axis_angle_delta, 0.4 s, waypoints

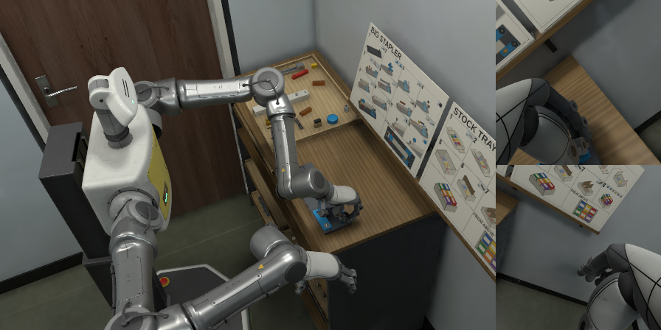R 532 -422 253, 0 0 -100, 100 -1 0, 104, tips 9 -10 133, 25 112 135, 7 113 135, -11 113 131. L 662 -82 43, 1 0 -100, -97 -22 -1, 0, tips 18 -46 131, 26 -53 132, 10 -66 135, -11 -47 60. Base. Camera 442 -1109 1428, -4 69 -72, 99 -9 -13

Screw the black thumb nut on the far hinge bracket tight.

right position: 0.0 0.0 0.0; rotation: -0.48 0.08 0.87 0.4
left position: 0.0 0.8 0.0; rotation: 0.49 0.73 -0.47 0.5; thumb: 0.1 -0.5 -0.4; index: -0.1 -0.4 0.1; middle: -0.3 0.9 -0.4; ring: 0.0 0.2 0.4
base: 0.0 0.0 0.0
